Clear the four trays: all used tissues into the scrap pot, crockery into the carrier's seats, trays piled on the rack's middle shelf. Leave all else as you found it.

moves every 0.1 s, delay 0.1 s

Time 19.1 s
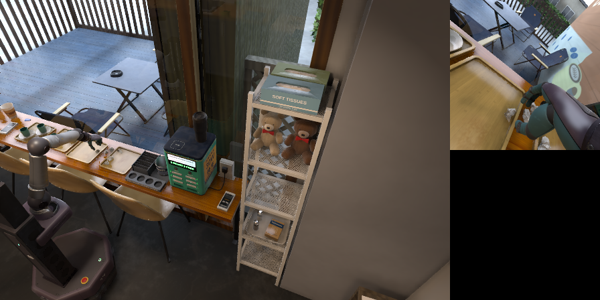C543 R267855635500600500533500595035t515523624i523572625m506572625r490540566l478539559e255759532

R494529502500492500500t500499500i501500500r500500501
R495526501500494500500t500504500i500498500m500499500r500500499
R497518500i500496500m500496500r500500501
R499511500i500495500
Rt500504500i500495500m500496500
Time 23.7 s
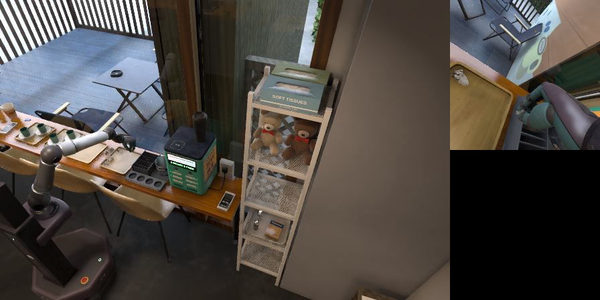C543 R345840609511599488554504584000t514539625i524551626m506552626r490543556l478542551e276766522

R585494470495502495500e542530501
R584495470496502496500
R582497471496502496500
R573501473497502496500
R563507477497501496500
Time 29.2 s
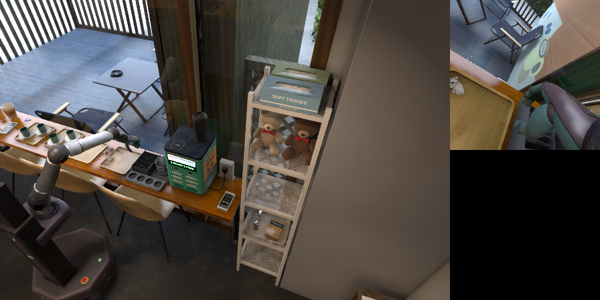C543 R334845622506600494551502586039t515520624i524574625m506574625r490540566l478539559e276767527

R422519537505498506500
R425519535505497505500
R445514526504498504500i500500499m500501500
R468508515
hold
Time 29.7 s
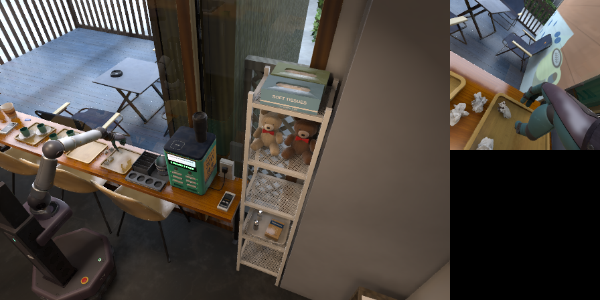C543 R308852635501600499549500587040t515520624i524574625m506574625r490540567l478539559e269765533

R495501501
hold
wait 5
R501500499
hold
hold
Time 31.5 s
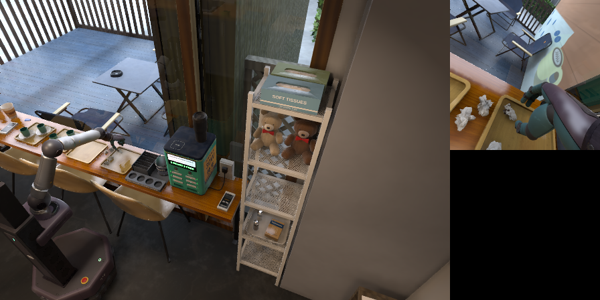C543 R307855636500600500555500584035t515523624i524573625m506572625r490540565l478539559e265765537

R493527505500517500500t500500501i500499500m500500501r500500501l500500501
R495526503501512500500t500505499i500497499m500497499r500500499l500500499
R498519501501507499500t500503500i500496500m500495500r500500501l500500501
R498511500t500503500
R499505499t500502501i500497501m500496501
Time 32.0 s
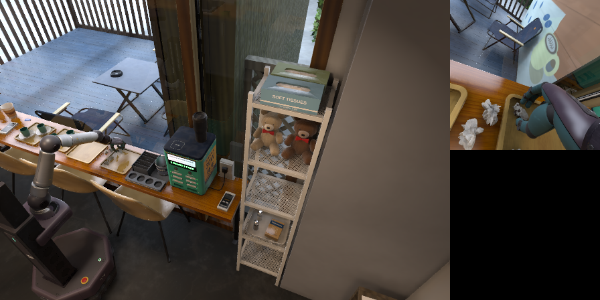C543 R305864638500600500569500572028t515527624i524569625m506568625r490540566l479539559e259767545

R500503499t500503500i500496500m500495500
Rt500503500i500495500m500495500
R500501499t500504500i500494500m500495500
Ri500495500m500495500
Rt499504500i500494500m500495500
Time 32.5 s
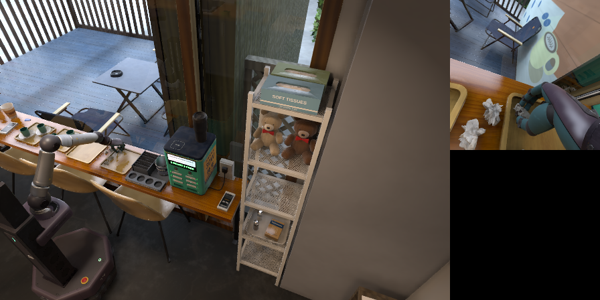C543 R305866638500600500570500572017t515530624i524563626m506562626r490540566l479539560e259767546

Rt500505500i500494500m500494500
Rt500505500i500494500m500494500
Rt500506499i500493499m500494499
Rt500507499i500492499m500493499
Rt500507499i499493499m500494499
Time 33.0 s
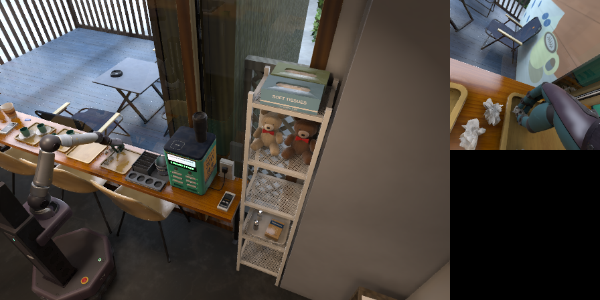C543 R304866638500600500570500572007t515533625i525556626m507554626r490540566l479539560e259767546

Rt500502500i499493499m500494500
Rt501504499i499496499m499497499
R500498499t501510497i498495498m499495497r500500499l500500499
R501492499t502515495i498493497m499493496r500500497l500500497
R503481498t502517495
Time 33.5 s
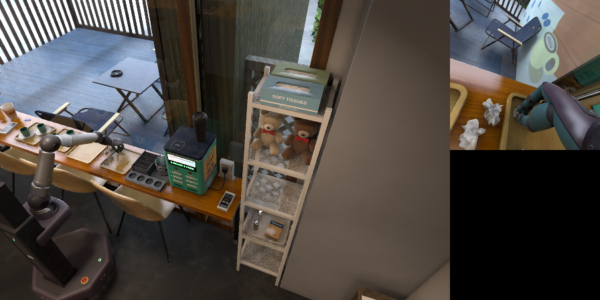C543 R304865638500600500570500572000t514535625i523548625m506550626r490540566l479539559e259767546

R508467495500501500500r500500497l501500497
R515456491500502500500r500500497
R525448487500503500500i499496499m499493497r500500497l501501498e507491475
R529450485500504501500r500500497l500500498
R523463488r500500497l500500498
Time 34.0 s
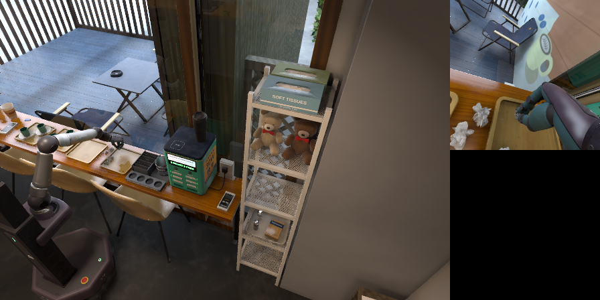C543 R310851635500600500571500570000t514536625i524548625m506550626r490540561l479540555e260763538

R513479492i498495498l500500498
R505491496r500501498l500501498
hold
Rr499501499l500501499
Rr499501499l500501499
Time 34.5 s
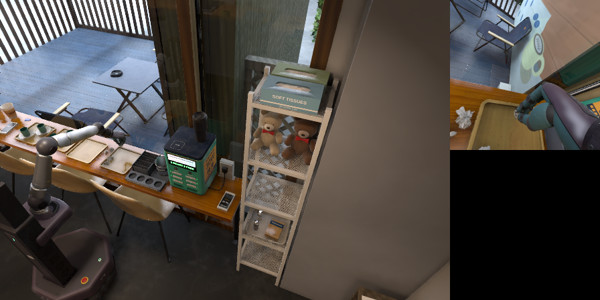C543 R315844632500600500573500568000t514537625i524548625m506550626r490541557l478541552e261763535

hold
Rr500501499
R504499497500500499500r500501499
R516498491499499499500r500502499
R532496483497497498500
R550495474496496497500
R563493467494494496500
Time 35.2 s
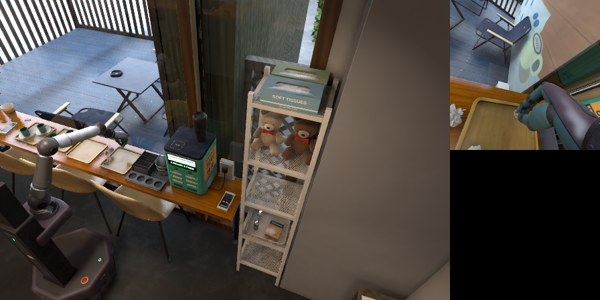C543 R323843628502600498571501570000t514537625i524548625m506550626r490543556l478542551e264763534

R571493463494494496500
R575492461494493495500
R576492460494493495500
R576492460493493495500e538520487
R576492460493494495500e539523488
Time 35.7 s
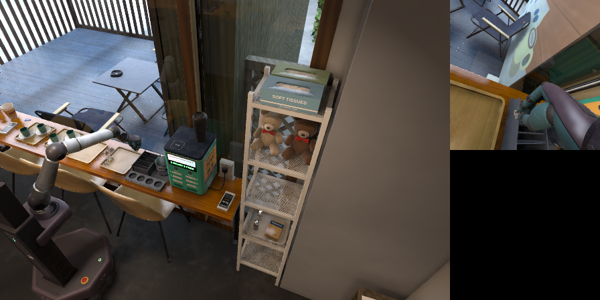C543 R352840613508599489565503576000t514537625i524548625m506550626r490543556l478542551e277769529

R575492460494494495500
R574493461494494495500
R570496463494494495500
R562501467495495496500
R552508472496496497500
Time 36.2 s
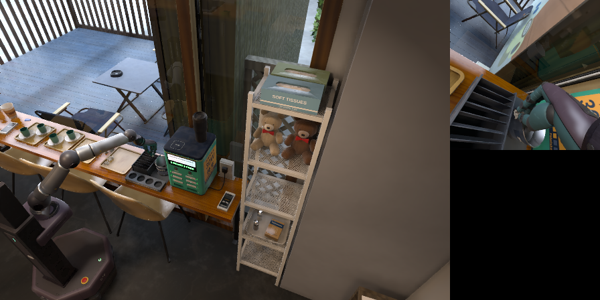C543 R381838598515597482558506581000t514537625i524548625m506550626r490543556l478542551e292780526

R541515478
R531518485
R519514491
R510508495500500499500
hold
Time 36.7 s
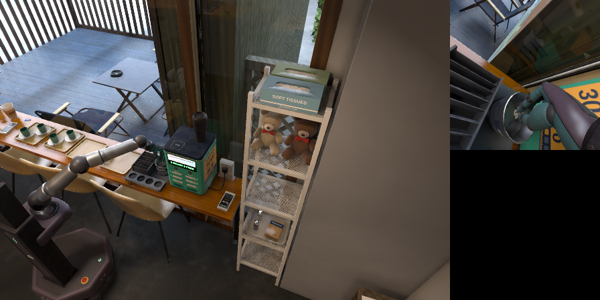C543 R394844592517597480557507582000t514537625i524548625m506550626r490543556l478542551e300789527

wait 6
R498498500
hold
hold
R498499500
hold
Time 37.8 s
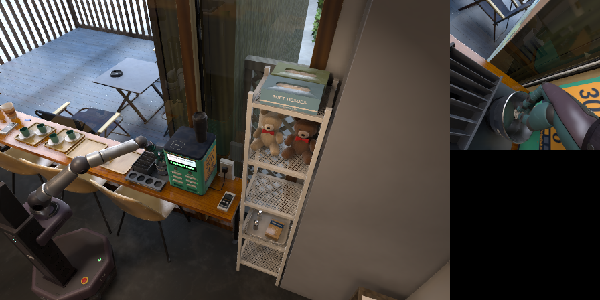C543 R394844592517596480557507582000t514537625i524548625m506550626r490543556l478542551e300789527

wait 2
R499498500t502513496i498496499m500494497
R499497500t501504498i500505501m500504499r500498502l500500501
R498497500t501489500i502518502m500518500r500499504l500499503
R498497499t501481500i502525500m500526500r500498509l501498507
R498496499t500481501i499522499m500521500
Rm500510499
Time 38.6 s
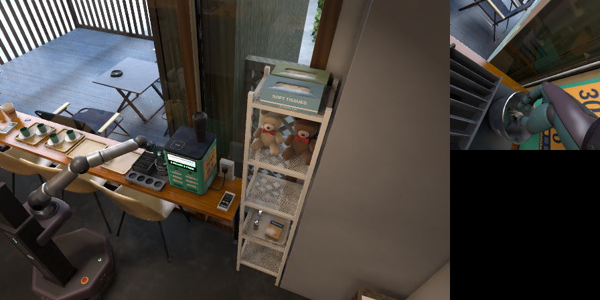C543 R394844592517596480557507582031t515524625i525568626m507571626r490541563l479540556e299789527

R499496500r500500502l500500502
R498496500
R498496500t500500499
hold
R498497499
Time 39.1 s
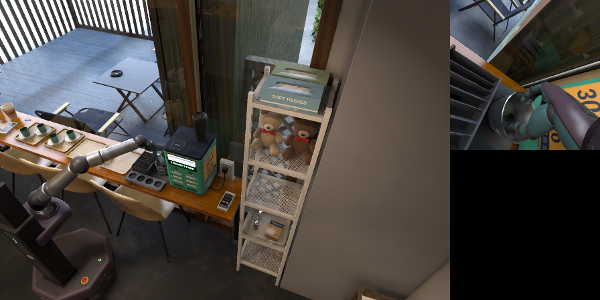C543 R393843592517596480557507582044t515517625i523576626m507576625r490541566l479540559e299788527

R498495500
R494489500
R491484501
R490485501
R493489500
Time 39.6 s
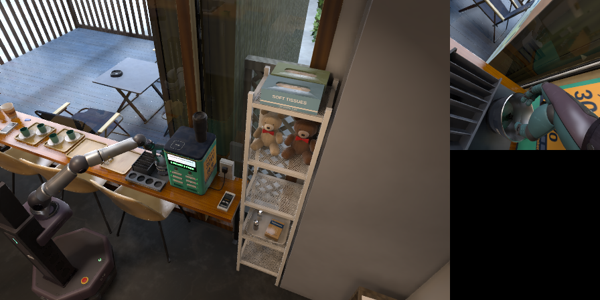C543 R392840592517596480557507582044t515517624i523576626m507576625r490541566l479540559e298786527

hold
hold
hold
hold
R484500507501499501500
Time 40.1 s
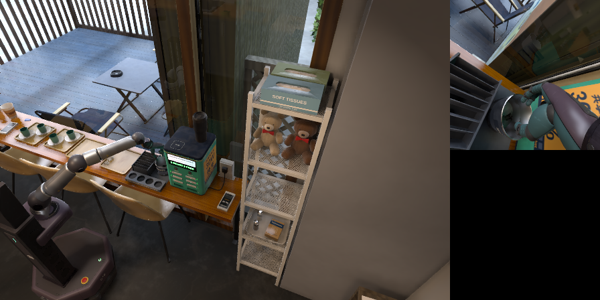C543 R391838593517596480557507582044t515517624i523576626m507576625r490541566l479540559e297786527

R467502515502497502500
R446503525502495503500
R432505532503493504500e474472492
R423506536504492504500e472472493
R419507537504492505500e472475495
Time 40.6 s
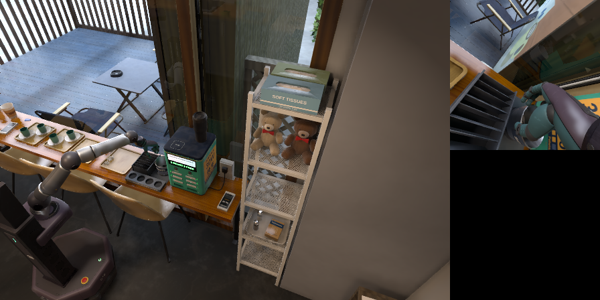C543 R371840603515598484551506586044t515517624i523576626m507576625r490541566l479540559e289776524

R417508538504492505500e473478498
R417509538504492506500t500499500e475481502
R417511539504491506500e477484504
R418512538504492506500e479487507
R418514538504491505500
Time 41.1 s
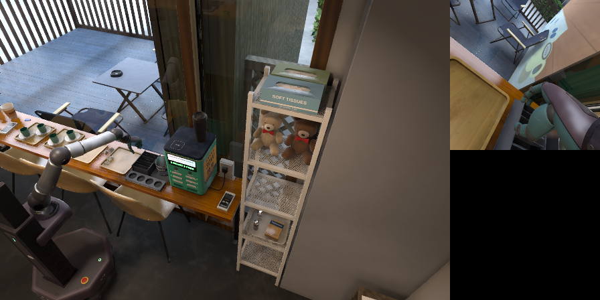C543 R339844619509599491541504591045t515517624i523576626m507576625r490541566l479540559e279769525

R418515537504492505500
R419516537504492505500
R419517537504492505500
R419518538504492506500
R423517536504492505500
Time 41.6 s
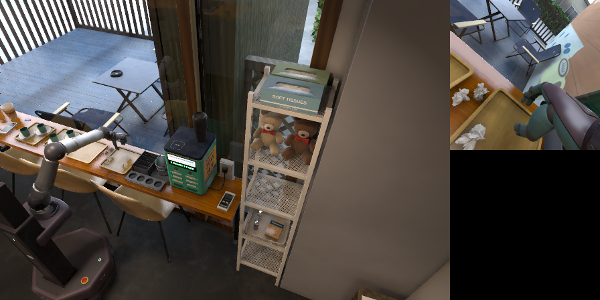C543 R307850635503600497530502595045t515517624i523576626m507576625r490541566l479540559e272766531

R443512526503494504500
R467506514
R486502505
hold
hold
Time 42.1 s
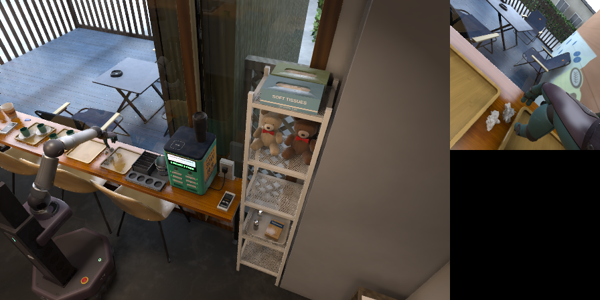C543 R292854641500600499525501597045t515517624i523576626m507576625r490541566l479540559e269766535

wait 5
R501500499
hold
hold
hold
R498505500500502500500
R495511501500505500500
R492519503501508500500
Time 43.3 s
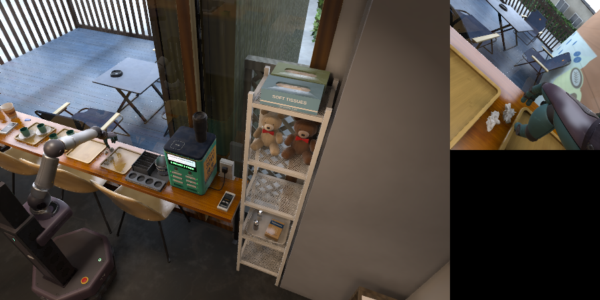C543 R292855642500600500526500597045t515517624i523576626m507576625r490541566l479540559e268766536

R491525503501510500500
R491527503500509500500
R493525502500507500500t500505500i500494499m500495500
R496518501
Rt500505500i500494500m500496500
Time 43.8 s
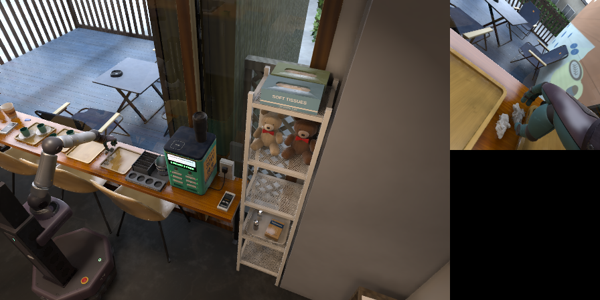C543 R289864643500600500536500593039t515519624i523573625m507574625r490541566l479540559e263767543

R500505499t500504500i500496500m500496500
R500502499i500496500m500496500
Rt500503500i500495500m500496500
R500501499t500504500i500496500m500496500
R500501499t500504500i500496500m500496500
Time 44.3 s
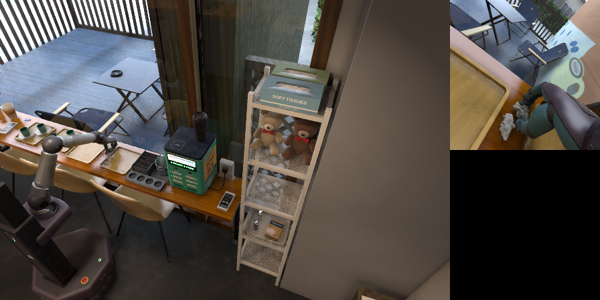C543 R288866643500600500537500593027t515524624i523565625m506567625r490541566l479540559e263767544

R500501499t500504500i500495500m500496500
R500501499t500504500m500495500
Rt500504500i500495500m500495500
Rt500505500i500495500m500495500
Rt500505500i500494500m500495500
